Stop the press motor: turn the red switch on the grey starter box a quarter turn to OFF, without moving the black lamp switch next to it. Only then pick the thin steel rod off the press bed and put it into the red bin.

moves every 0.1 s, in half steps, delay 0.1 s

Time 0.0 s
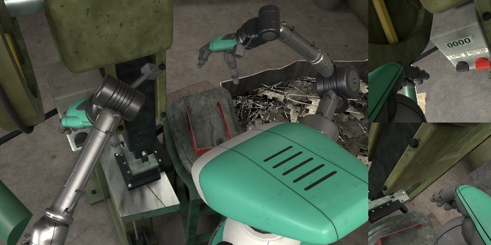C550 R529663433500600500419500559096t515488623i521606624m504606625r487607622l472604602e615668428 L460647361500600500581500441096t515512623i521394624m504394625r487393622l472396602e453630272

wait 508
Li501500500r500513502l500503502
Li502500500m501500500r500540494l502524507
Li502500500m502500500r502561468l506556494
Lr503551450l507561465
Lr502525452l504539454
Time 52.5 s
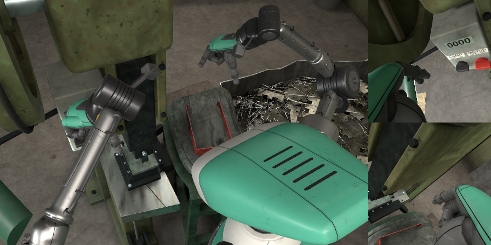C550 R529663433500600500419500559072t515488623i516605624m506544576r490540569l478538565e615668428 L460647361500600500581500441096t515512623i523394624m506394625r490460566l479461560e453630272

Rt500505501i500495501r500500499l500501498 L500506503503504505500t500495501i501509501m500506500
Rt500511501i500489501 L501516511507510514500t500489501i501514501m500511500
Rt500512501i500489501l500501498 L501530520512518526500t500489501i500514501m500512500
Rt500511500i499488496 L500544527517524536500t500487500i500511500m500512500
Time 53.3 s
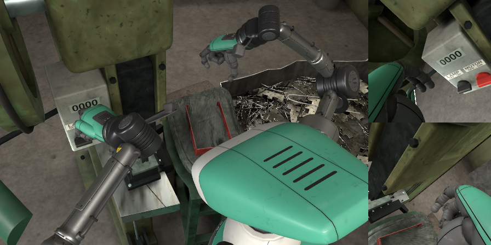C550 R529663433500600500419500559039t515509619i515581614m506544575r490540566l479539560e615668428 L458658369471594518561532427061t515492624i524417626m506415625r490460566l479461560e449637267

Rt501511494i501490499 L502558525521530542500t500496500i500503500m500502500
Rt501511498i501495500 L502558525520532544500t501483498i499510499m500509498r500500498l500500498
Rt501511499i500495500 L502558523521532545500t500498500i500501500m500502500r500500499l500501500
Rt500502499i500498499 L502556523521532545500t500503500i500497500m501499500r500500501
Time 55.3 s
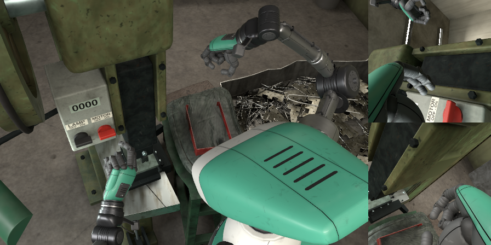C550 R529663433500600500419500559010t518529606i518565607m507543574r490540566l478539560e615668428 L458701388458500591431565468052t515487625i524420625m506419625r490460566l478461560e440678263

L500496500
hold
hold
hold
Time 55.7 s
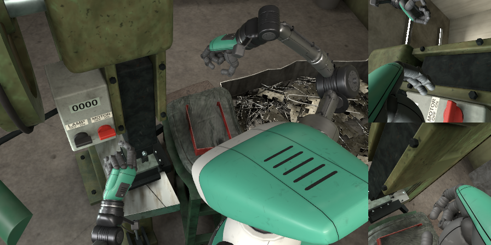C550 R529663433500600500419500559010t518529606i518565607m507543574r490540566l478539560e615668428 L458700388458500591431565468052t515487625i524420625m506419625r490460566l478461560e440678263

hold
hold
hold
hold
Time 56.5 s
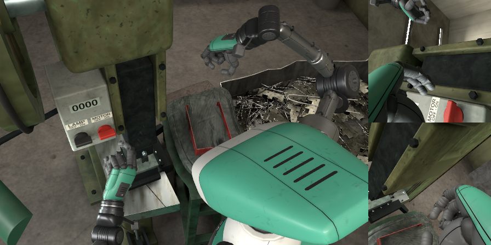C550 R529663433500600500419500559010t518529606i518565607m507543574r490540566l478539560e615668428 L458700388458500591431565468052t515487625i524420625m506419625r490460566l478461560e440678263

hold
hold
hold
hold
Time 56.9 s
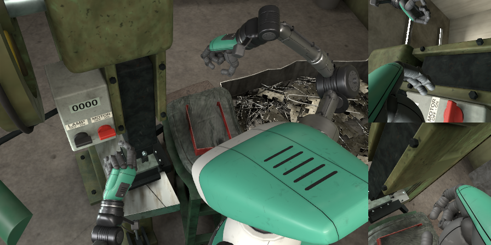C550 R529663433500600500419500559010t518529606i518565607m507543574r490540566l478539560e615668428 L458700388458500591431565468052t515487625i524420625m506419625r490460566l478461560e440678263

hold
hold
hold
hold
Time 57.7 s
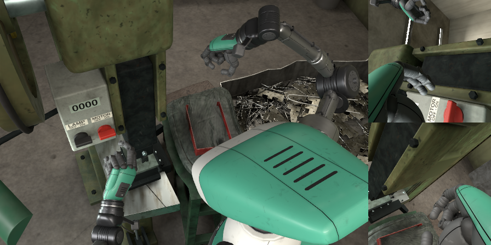C550 R529663433500600500419500559010t518529606i518565607m507543574r490540566l478539560e615668428 L458700388458500591431565468052t515487625i524420625m506419625r490460566l478461560e440678263

hold
hold
hold
hold
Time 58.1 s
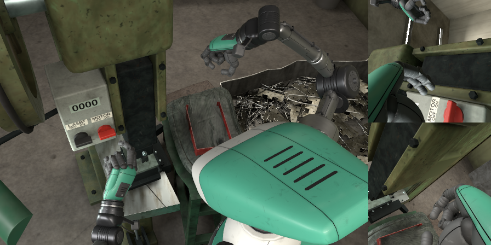C550 R529663433500600500419500559010t518529606i518565607m507543574r490540566l478539560e615668428 L458700388458500591431565468052t515487625i524420625m506419625r490460566l478461560e440678263

hold
hold
hold
hold
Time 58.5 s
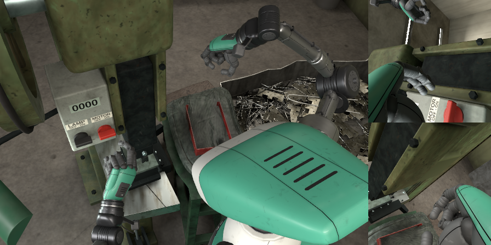C550 R529663433500600500419500559010t518529606i518565607m507543574r490540566l478539560e615668428 L458700388458500591431565468052t515487625i524420625m506419625r490460566l478461560e440678263

hold
L495498512
L486496525
L479496540
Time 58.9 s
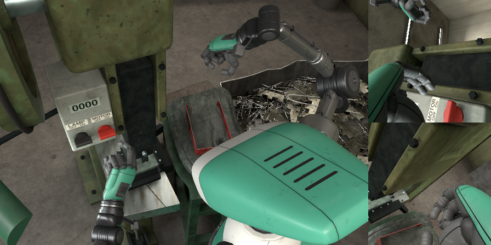C550 R529663433500600500419500559010t518529606i518565607m507543574r490540566l478539560e615668428 L458700389458500591431565468052t515487625i524420625m506419625r490460566l478461560e440678264

L474496549499500502500
L472494553
L472492553e496492547
L477494541
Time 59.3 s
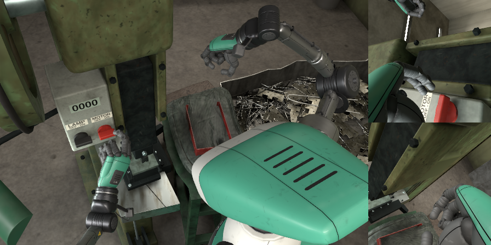C550 R529663433500600500419500559010t518529606i518565607m507543574r490540566l478539560e615668428 L453699398458500591430564468052t515487625i524420625m506419625r490460566l478461560e439678272

L485496527
L494498513
hold
hold
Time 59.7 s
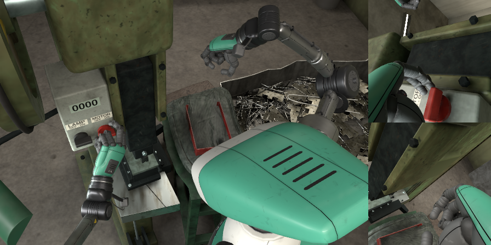C550 R529663433500600500419500559010t518529606i518565607m507543574r490540566l478539560e615668428 L449698405458500591430564468052t515487625i524420625m506419625r490460566l478461560e438677277

hold
hold
hold
hold
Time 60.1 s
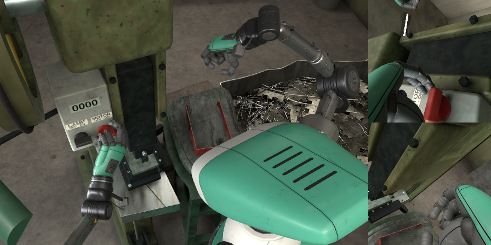C550 R529663433500600500419500559010t518529606i518565607m507543574r490540566l478539560e615668428 L449698405458500591430564468052t515487625i524420625m506419625r490460566l478461560e438677278

L500500497
hold
hold
L500500500
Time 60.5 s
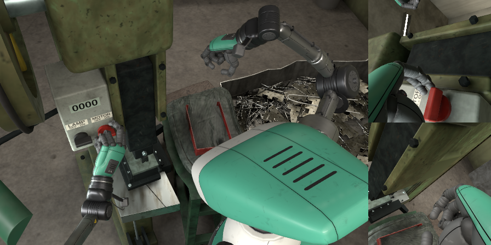C550 R529663433500600500419500559010t518529606i518565607m507543574r490540566l478539560e615668428 L449699404458500591430564468052t515487625i524420625m506419625r490460566l478461560e438678277

hold
Lt500494500i500505500m500505500
hold
Li500505500
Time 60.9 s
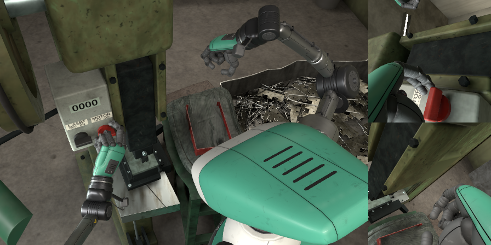C550 R529663433500600500419500559010t518529606i518565607m507543574r490540566l478539560e615668428 L449699404458500591430564468050t515486625i524421626m506420625r490460566l478461560e438678277

Lt500495500i500505500m500504500
Lt500501500i500505500m500504500
Li500505500m500504501
Li500501500m500504501
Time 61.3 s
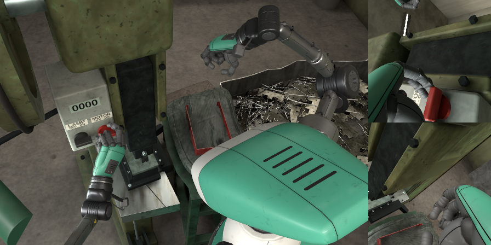C550 R529663433500600500419500559010t518529606i518565607m507543574r490540566l478539560e615668428 L449699404458500591430564468040t515482625i524427626m506426625r490460566l478461560e438678277

Lm500505500
Lm500506500
Lm500506500
L500500500t500495499i500503499m500502499
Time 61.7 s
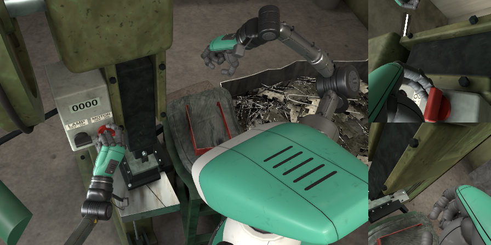C550 R529663433500600500419500559010t518529606i518565607m507543574r490540566l478539560e615668428 L449699405458500591430564468038t515483625i524428626m506431626r490460566l478461560e438678277

Lt501490499i500505499m500504498r500500498l501500498
Lt501488498i500505499m500504497r500500497
Lt501487498i499506499m500506498r500500497l501499497
L500500500506500487500t501486497i499507498m500507497r500500497
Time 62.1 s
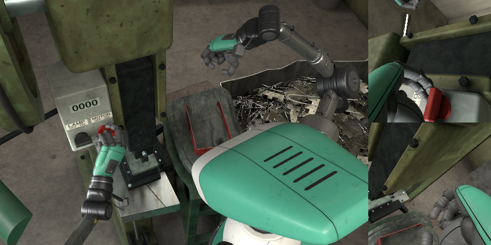C550 R529663433500600500419500559010t518529606i518565607m507543574r490540566l478539560e615668428 L449699405458500591430564468035t515481624i524429625m506432625r490460564l479461558e438678277

L500500500516500463500t501486497i499508498m500508497r500500497l501500498
L502500501530500438500t502485497r500500497l500500498
L500500500538500419500t504482496i499508498m500509497r500500497l500500498e511566530
L501500498543500408500t505479496i499509498m500509497l500500498
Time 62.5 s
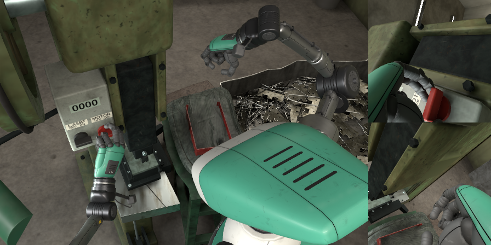C550 R529663433500600500419500559010t518529606i518565607m507543574r490540566l478539560e615668428 L449699405458500591447581476034t512481624i524431625m506433625r490460561l479460555e439684279

L503498500544500403500t506478495m500510496r500499497l500499498
L503498500546498402500i498509498l500499498e527574539
L504498501546498405500t507478495l500499498
L504498501542498412500
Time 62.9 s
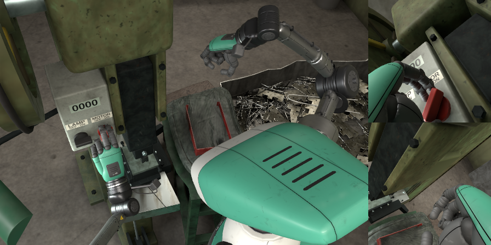C550 R529663433500600500419500559010t518529606i518565607m507543574r490540566l478539560e615668428 L448699404458501591510599504034t512481624i524431625m507433625r490459558l478459553e443698286

L504496501537500424500t508478495m499510497r500499499l500499499e529550531
L504496501530500438500
L503494500523500456500
L503494500514500475500t509478495r499499499
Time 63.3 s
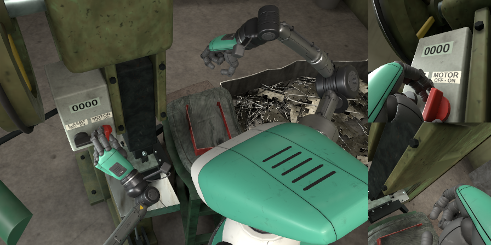C550 R529663433500600500419500559010t518529606i518565607m507543574r490540566l478539560e615668428 L448700404458501591559576527034t512480624i524431625m506433625r490459557l478458551e449709292

L504494501506500490500
hold
L503494500501500498500
hold
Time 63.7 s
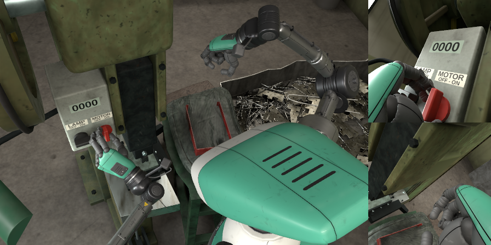C550 R529663433500600500419500559010t518529606i518565607m507543574r490540566l478539560e615668428 L448700404458500591567567531034t511481624i524431625m506433625r490458556l478458551e450711293

R501510498500496500500 Lt506488498i499505499m500505498
R498532496500486500500 L502496501t501499500i500501500m500501500
R494562495500472500500 L502498501t500501500i500499500m500499500
R488590492500462500500 Lt501501500i500498500m500498500
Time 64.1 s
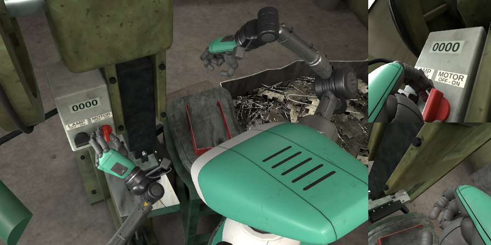C550 R529666433500600500417500556010t518529606i518565607m507543574r490540566l478539560e614672429 L448700404458500591567567531035t511482624i524431625m506433625r490458556l478458551e450711293

R484606491500458500500 L500502500t501501500i500497500m500497500
R481612489500458500500 Lt501501500i500496500m500497500
R479610487500458500500 L500502497t502507500i500492500m500488500r500502502l500501501
R476608485500460500500e500586460 L501500496t503508500i500490500m500487500r500502506l501502505
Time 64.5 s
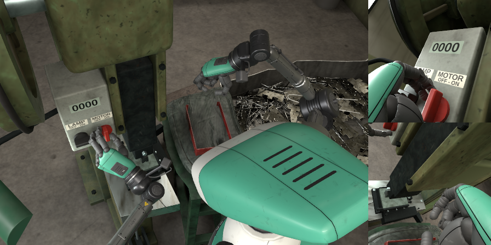C550 R525686431500600500405500530010t518529606i518565607m507543574r490540566l478539560e609696428 L448700404458500591567567531040t511484624i524428625m506429625r490458556l478458551e450711293

R475608483500462500500 L505500488t503505500i500492500l500501503
R472608483500464500500 L510498474t502501500i500495500l501501505
R470608482500464500500 L515498452500504500500r500500502l501501504e487494460
R468606482502466501500 L515492428500508500500r500500502e480486435
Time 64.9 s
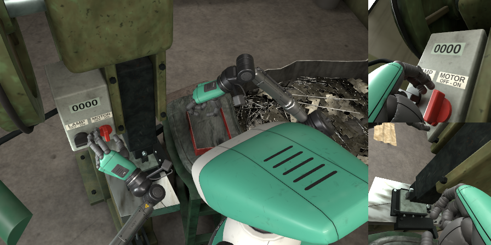C550 R520709428500600500400500503010t518529606i518565607m507543574r490540566l478539560e610711420 L450700402458500591568567531058t514490624i524418625m506417625r490460562l478460555e450712291

R467604480502468501500 L513488413500512500500r500500502l500500502e478480412
R466604481500470500500 L505484406500514500500r500500502e483470395
R465602480500470500500 L495482405500518500500r500500502l500500501e488458383
R462602480502472501500 L485478407500522500500e497444370
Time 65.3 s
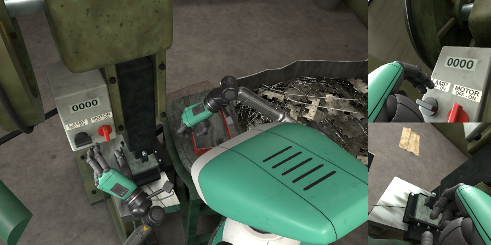C550 R513731424501600500402500480010t518529606i518565607m507543574r490540566l478539560e610717415 L452698385465501594570567526058t514490624i524417625m506417625r490460564l478461559e446708274

R460604479500474503500 L482484418500524500500e507444376
R459602477500474503500 L485484439502518501500r500500501
R459602477500476500500 L489492464500512500500
R456600477500478500500 L495494485
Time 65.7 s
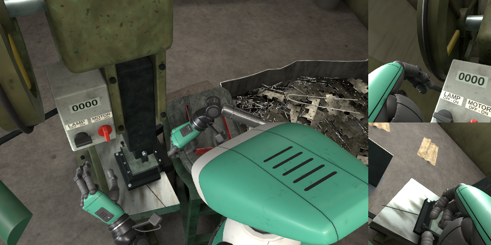C550 R505752420500600500408500461010t518529606i518565607m507543574r490540566l478539560e606722414 L450694369478500598572567516058t514490624i524417625m506417625r490460566l478461560e447697251

R456596477500478500500
R460588479500480503500
R466572481500484503500
R473556485502490501500 L500500500
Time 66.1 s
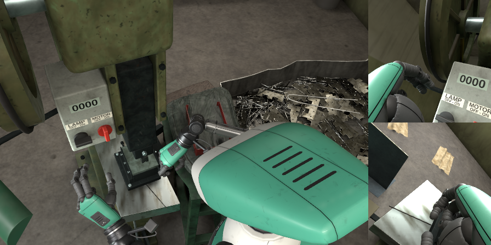C550 R497772416501600500415500447010t518529606i518565607m507543574r490540566l478539560e596729412 L449694367481501598573567514058t514490624i524417625m506417625r490460566l478461560e448695247

R482536490502494501500
R493516496
R498504499500498500500
hold
